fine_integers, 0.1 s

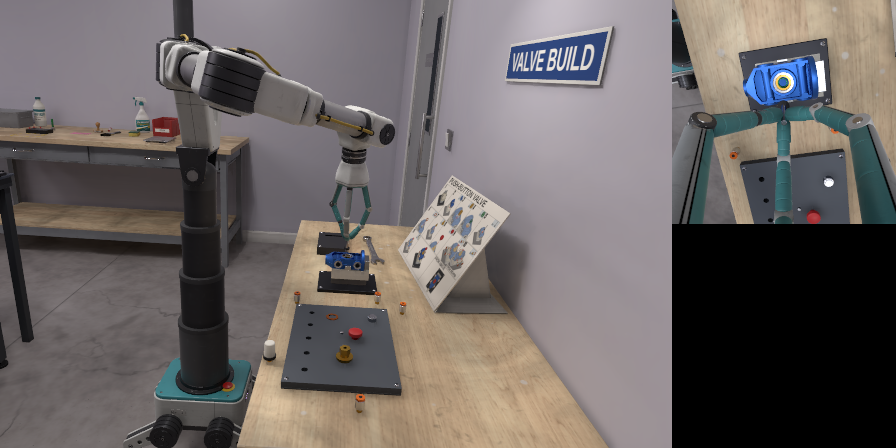R 451 -241 1035, 0 13 -99, 77 -63 -8, 2, tips 0 -8 199, 7 4 199, -6 3 199. Base. Camera 399 -1377 1431, 2 95 -31, 100 0 6
45144,-24127,103476,-27313,-12876,-933,193,0,-798,19888,703,365,19908,-552,281,19913,0,0,0

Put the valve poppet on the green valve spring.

45386,-21960,102323,-26235,-14836,-1045,0,0,-275,19716,57,-30,19697,62,-119,19727,3,14,1
